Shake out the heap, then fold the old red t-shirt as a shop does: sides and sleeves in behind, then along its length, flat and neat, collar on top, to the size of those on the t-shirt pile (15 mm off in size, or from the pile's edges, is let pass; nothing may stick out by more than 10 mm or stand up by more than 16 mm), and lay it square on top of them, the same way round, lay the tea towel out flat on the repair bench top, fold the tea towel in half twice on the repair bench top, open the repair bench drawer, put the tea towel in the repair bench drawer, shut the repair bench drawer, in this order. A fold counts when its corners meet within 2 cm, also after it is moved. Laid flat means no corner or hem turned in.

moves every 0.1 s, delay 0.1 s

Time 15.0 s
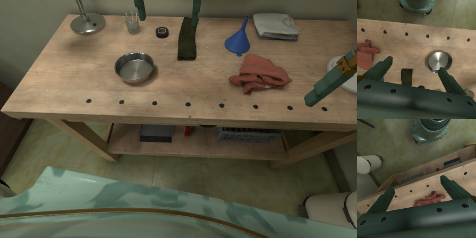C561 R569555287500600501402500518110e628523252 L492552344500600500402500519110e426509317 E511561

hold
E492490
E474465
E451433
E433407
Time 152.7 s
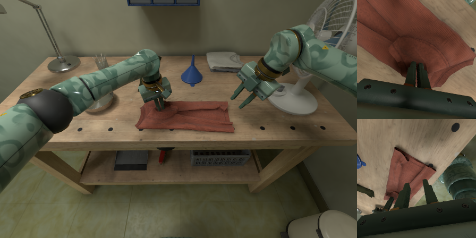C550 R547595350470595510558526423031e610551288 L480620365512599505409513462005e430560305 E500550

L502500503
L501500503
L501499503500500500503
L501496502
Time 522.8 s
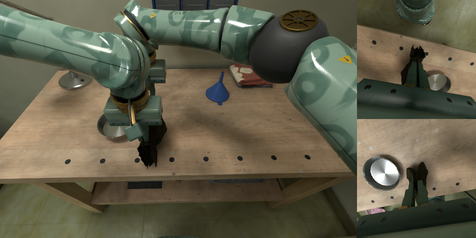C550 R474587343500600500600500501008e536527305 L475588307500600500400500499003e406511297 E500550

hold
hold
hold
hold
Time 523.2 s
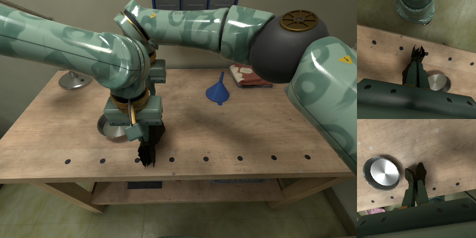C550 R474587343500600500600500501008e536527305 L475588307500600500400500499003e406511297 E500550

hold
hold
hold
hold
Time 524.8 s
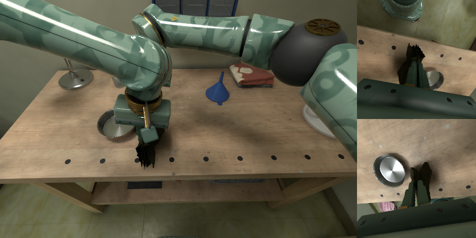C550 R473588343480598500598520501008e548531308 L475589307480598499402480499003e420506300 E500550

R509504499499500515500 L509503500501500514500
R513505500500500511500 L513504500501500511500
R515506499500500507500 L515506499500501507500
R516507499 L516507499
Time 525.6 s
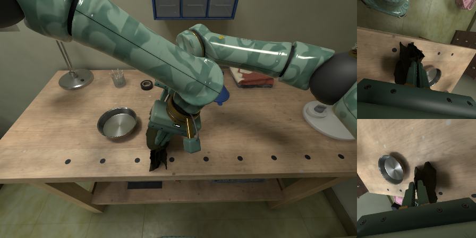C550 R484593343458591500591542501008e571542308 L486594307458591500409458499003e446507302 E500550

R518510499 L518510500500500499500
R517510499500500499500 L517510500
R516510499 L516510500
R513508499500500499500 L513509499500500499500
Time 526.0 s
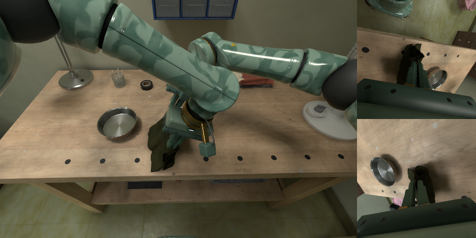C550 R492597343459591500591541501008e578544306 L493598307459591499409459499003e454511302 E500550

R509506499 L509506500
R504503500 L505503500
R501501500
hold
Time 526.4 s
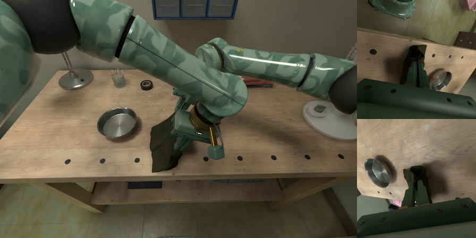C550 R496600343459591500591541501008e581545305 L498601307459591499409459499003e457514302 E500550

hold
R504502499500500499500 L503502499
R508506499 L507506499501500499500e503509502
R512510499500500499500 L512510500501500498500e503516504
R515513500500500498500 L515513500500500498500e506522504
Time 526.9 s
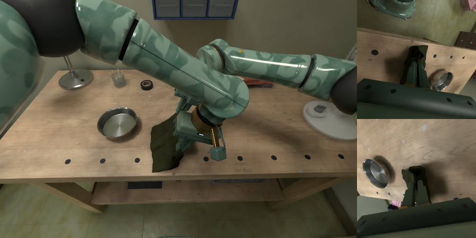C550 R498601343460592500592540501008e582545305 L499603307460592500408460499003e458516303 E500550

R516514499500499498500 L516514500500500498500e509520502
R517515499500499498500 L516514499501500498500e509519501
R517515499500500497500 L516515499501500498500e507521501
R516516499 L516516500500500498500e506524501
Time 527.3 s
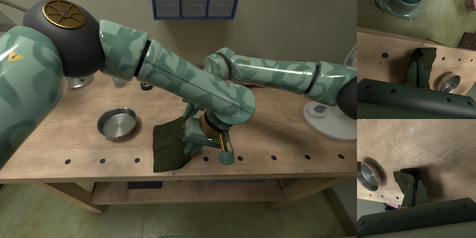C550 R505607343463593500593537501008e586548303 L506609307463593500407463499003e462525304 E500550

R515515500500500498500 L515515500500500497500e507521500
R515516499500500498500 L514516500e506523499
R515515499500500498500 L514516500501500498500e507524498
R515516499500500498500 L515516499500500498500e510520496
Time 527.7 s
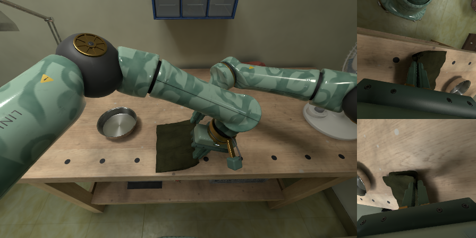C550 R512614343466594500594534501008e589550302 L513615307466594500406466499003e465535304 E500550

R516515500500500498500 L516515499500500498500e511518495
R517513500500500498500 L517513500501500498500e510519494
R514509499 L514510500e508518495
R510506499500500499500 L510507500500500499500e506513496
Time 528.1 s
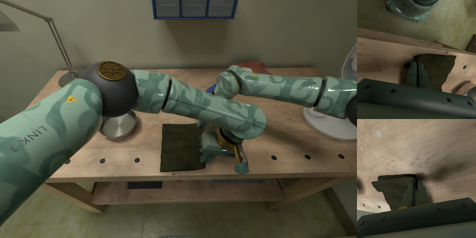C550 R519621343468595499595532501008e592552300 L520622307468595500405468499003e470544302 E500550

L505503499500500499500e502507498
R501500500 L501500500
hold
R500500499
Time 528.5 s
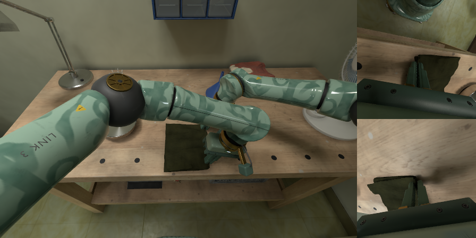C550 R521623343469595499595531501008e593553299 L523624307469595500405469499003e471548300 E500550

R500500499500500500497 L500500500500500500510
R500500499500500500504 L501500500500500500504
R500499500500500500510
R501499500 L501499499
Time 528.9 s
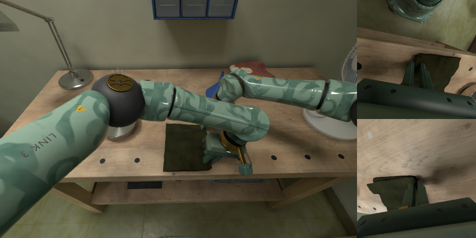C550 R522623343469595499595531501008e593553299 L523624307469595500405469499007e471548300 E500550

R501499500501500500497 L502499499499501500512
R502499499
R502499499500500500508 L502500499500500500506
L502499499
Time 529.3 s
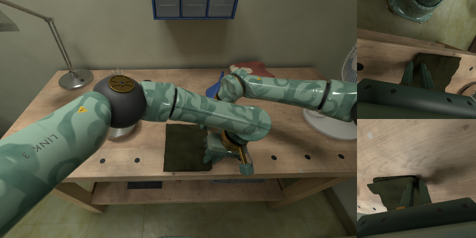C550 R522623343469595500595531501014e594553299 L523624307469595499405469500016e472548300 E500550

R501498500 L501498500
R502495499500500499500 L502495500500500499500
R503492499500500498500 L503492499500500497500
R503488500500500497500 L503488499500500497500
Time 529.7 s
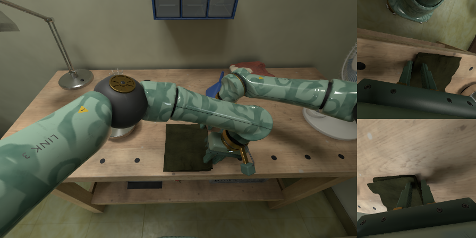C550 R523622343470595500595530501022e594552299 L524623307470595500405470499022e472548300 E500550

R502484500500500496500 L502485500500500497500
R501484500500500495500 L501484500500500495500
R499485500500500494500 L499484500500500494500
R495485500500500494500 L495484500500500494500
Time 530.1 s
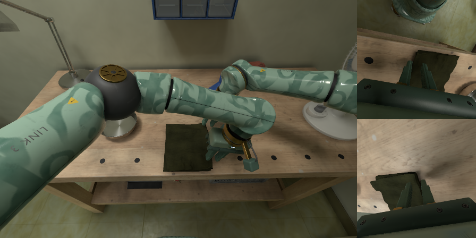C550 R524616343475597500597525501022e594547300 L525618307475597500403475500022e469544302 E500550

R492484500500500494500 L492485499500500494500
R491486500500500494500 L491488499500500494500
R492490499500500495500 L492491500500500496500
L496495500500500498500
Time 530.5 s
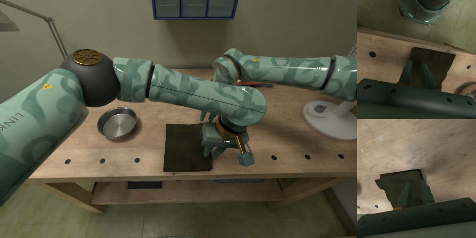C550 R521610343484599500599516501022e589542303 L522611307484599500401484500022e460540305 E500550

hold
hold
R500499500 L500499499
R499499500 L499499499500500500497
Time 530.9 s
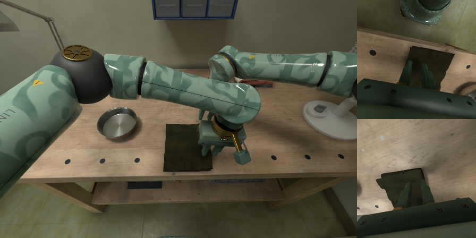C550 R520609343486599500599514501022e587541303 L521610307486599500401486500022e458539306 E500550

R497499500 L497500499500503499500
R495500501500500499504 L494500499501507498500
R492500502 L489500499502512497500
R490500502500500498505 L486500498502516496497
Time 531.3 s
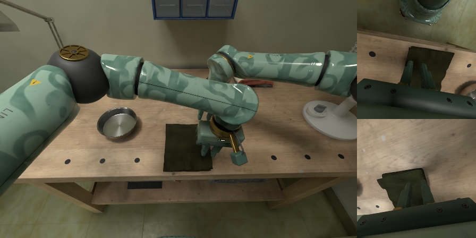C550 R519609343487599500599513501026e586541304 L520610307488599501401488504019e456539307 E500550

R489500502500500498500 L486500498502517496500
R489500502501500498504 L486500498502517496500
R490500501501500498500 L487500499502517496500
R490501501500500498504 L487499499502517496496
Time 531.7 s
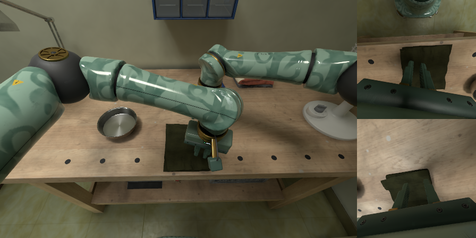C550 R515609345489599500599511501035e581540306 L514610306495600507404493529016e446541308 E500550

R490501502500500498500 L486500498502517496500e474512500
R490501501500500498504 L486500498502517496500
R491501501500500498500 L487500499502517496500
R491501500500500498503 L488499499502517496500
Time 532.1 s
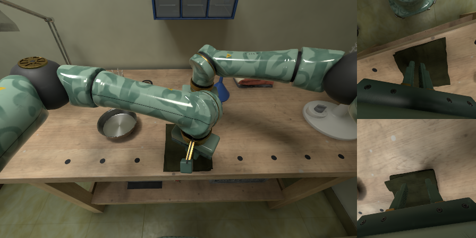C550 R510610345492600500600508501043e575540307 L508610306504599510415498552012e435546308 E500550

R491501500 L487500499502517496500
R491502500500500499500 L487500499502517495497
R491503500500500499500 L487501499502517495500
R491503499500500499504 L487502499502517496500
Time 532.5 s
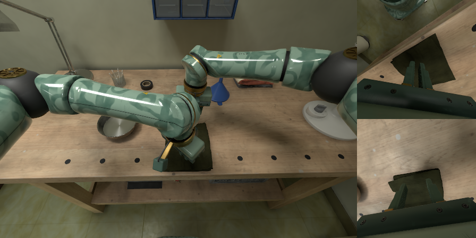C550 R506611346495600500600505501046e570541308 L503610306514598511431502573008e423550307 E500550

R491503499501500499500 L488504498502517496500
R491504499501500499500 L488505499502517496500
R492505500500500499500 L487506499502517496500
R492506500500500499503 L488506498502517496503
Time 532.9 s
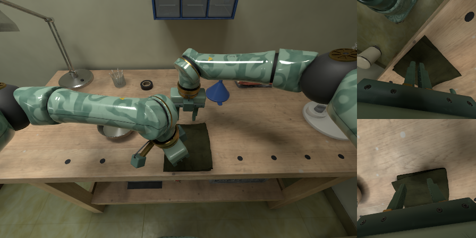C550 R502613345496600500600504501050e565542309 L497612306523597509453503588008e412556303 E500550

R492507499500500498500 L488507498502517496503e478516486
R492507498 L488508498502517496492
R492507498 L488508498502517495500
R493507499500500499503 L488508499502517495500
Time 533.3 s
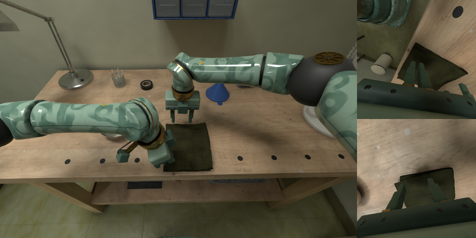C550 R499615345499600500600501501053e560543309 L492615305531595505477502597008e403562297 E500550

R495506499 L490507499502514497500
R496504499 L493505499502509498500
L497502499501505499500
hold
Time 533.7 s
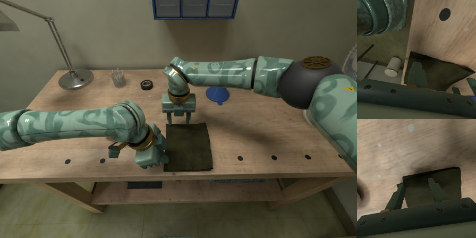C550 R497618345500600500600500501056e557545309 L488618305537593501497500600000e396565291 E500550

L500499500500500500500
hold
R500500500
R500502500 L500500499
R500504499
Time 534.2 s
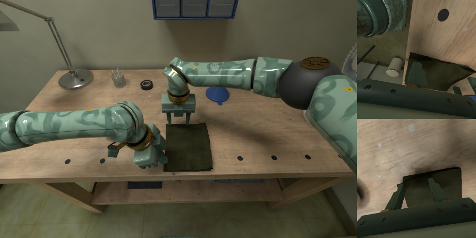C550 R496618345499600500600501501056e557545309 L487618305537593500499500600000e396565291 E500550

R500505499
R500506500501499499500
R500506500
R500505499500500500500
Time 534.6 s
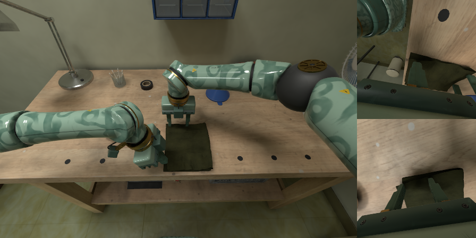C550 R496621345500600500600500501056e556547308 L487618305537593500499500600000e396565291 E500550

R500505499
R500505500
R500505500
R500505499
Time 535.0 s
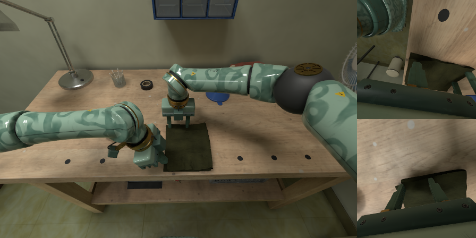C550 R496623345500600500600500501056e556548308 L487618305537593500499500600000e396565291 E500550

R501505499
R501505500
R501504500
R500499500
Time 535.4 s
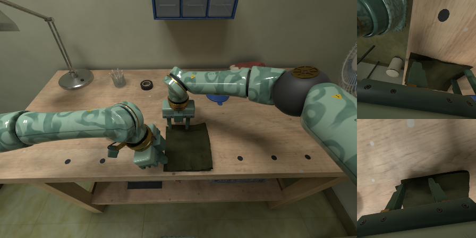C550 R496625345500600500600500501056e556549308 L487618305537593500499500600000e396565291 E500550

hold
hold
hold
hold
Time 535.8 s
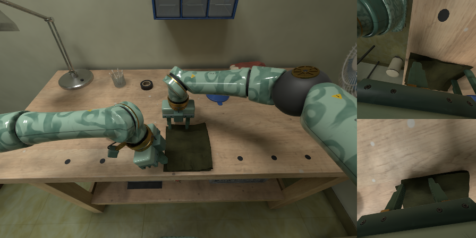C550 R496625345500600500600500501056e556549308 L487618305537593500499500600000e396565291 E500550

hold
hold
R502494500
R503487500
R502484500
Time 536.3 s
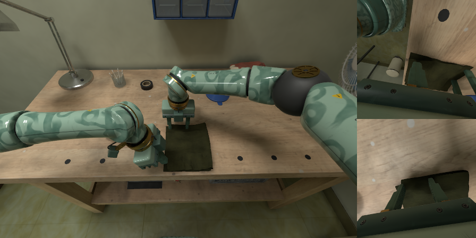C550 R497624345500600500600500501056e556549308 L487618305537593500499500600000e396565291 E500550

R502484499
R503484500
R502486499
R501491499
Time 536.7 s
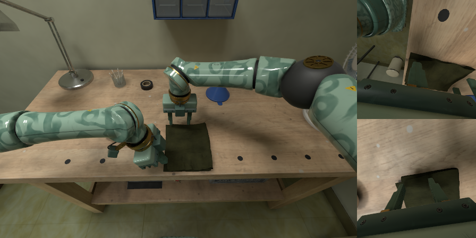C550 R498617345500600500600500501056e558544309 L487618305537593500499500600000e396565291 E500550

hold
hold
hold
R506499499500500499492
R513499499500500499474
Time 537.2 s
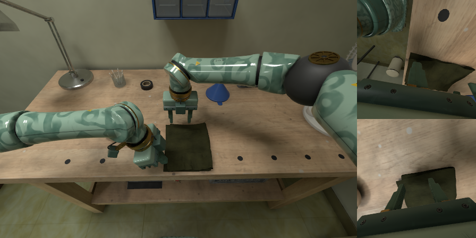C550 R498615345500600500600500501056e559543309 L487618305537593500499500600000e396565291 E500550

R520500498
R524500497500501500483
R526500497
R526500497500500500494
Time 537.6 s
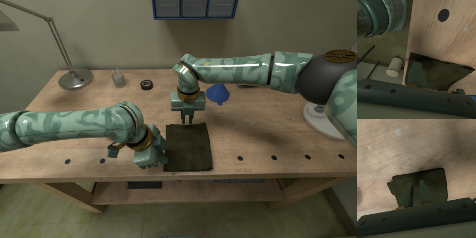C550 R506615344501600500600499501013e566542308 L487618305537593500499500600000e396565291 E500550

R526503496
R525505496499500500495
R519507497
R513506497
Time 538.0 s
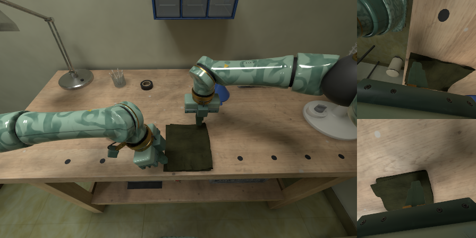C550 R517617343501600500600499501000e577542307 L487618305537593500499500600000e396565291 E500550

R507503498
hold
hold
hold
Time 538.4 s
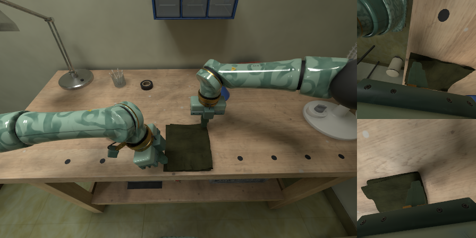C550 R521618343501600500600499501000e580542306 L487618305537593500499500600000e396565291 E500550

R499503500
R499507500
R500507499
R501505499501500501500
R502503500
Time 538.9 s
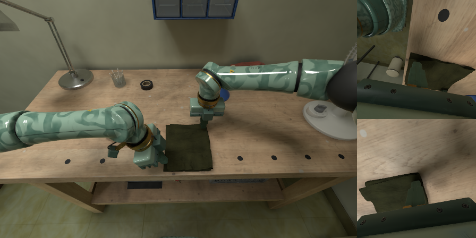C550 R520621343501600500600499501000e579544306 L487618305537593500499500600000e396565291 E500550

R503502500
R504501500
R505501500
R505501500
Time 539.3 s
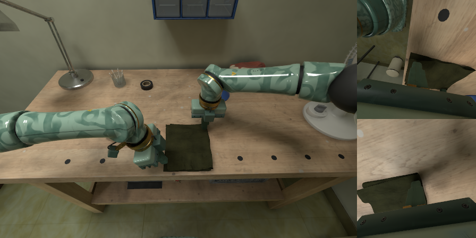C550 R522622343500600500600500501000e580544305 L487618305537593500499500600000e396565291 E500550

R505502500
R505503501
R505503501
R504503500
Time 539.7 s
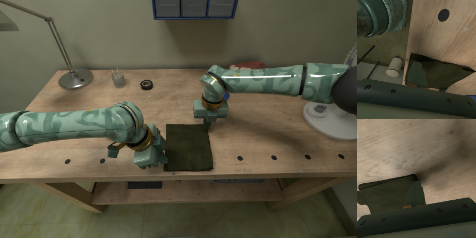C550 R523623343500600501600500501000e582545305 L487618305537593500499500600000e396565291 E500550

R503503500
hold
hold
hold
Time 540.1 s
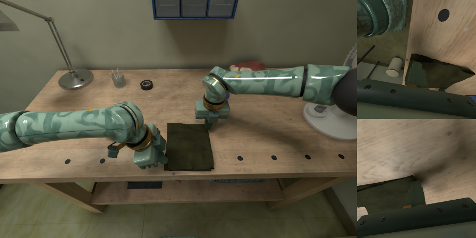C550 R525624344500600501600500501000e582546305 L487618305537593500499500600000e396565291 E500550

R501501499
R501502499
R501504499499499500500
R501505500
R500499500500500500500
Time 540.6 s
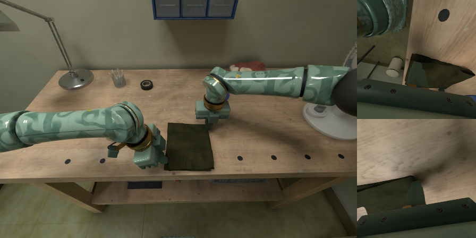C550 R525624344500600500600500501000e583546305 L487618305537593501499500600000e396565291 E500550

hold
hold
hold
hold
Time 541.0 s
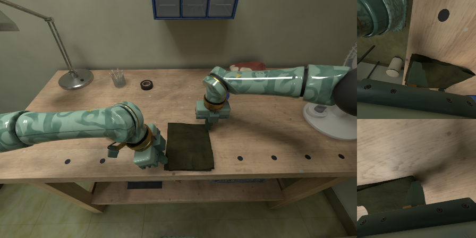C550 R525624343500600500600500501000e583546305 L487618305537593500499500600000e396565291 E500550

hold
R499497499
R498494499
R498490500
R496488500499500499500
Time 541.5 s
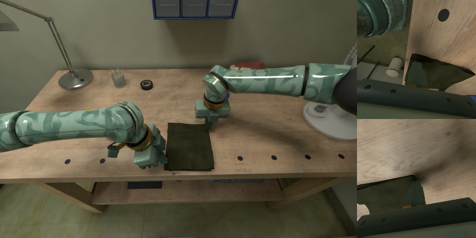C550 R525623343500600500600500501000e583545305 L487618305537593500499500600000e396565291 E500550

R492487500
R487488500500500500500
R483488501
R480488502
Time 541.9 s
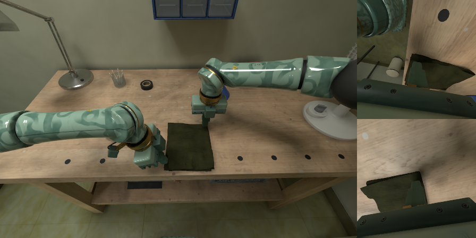C550 R521617343500600499600500501000e580542306 L487618305537593500499500600000e396565291 E500550

R481491501
R485494500
R492497500
hold
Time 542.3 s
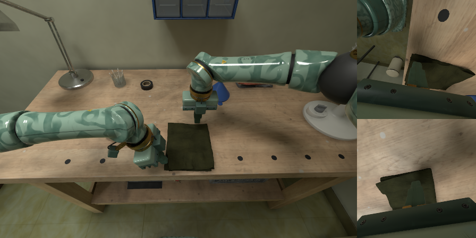C550 R513614344501600499600500501000e574541307 L487618305537593500499500600000e396565291 E500550

hold
hold
hold
R505499494 L499500500500500502500
R511499488 L499500500500500504500
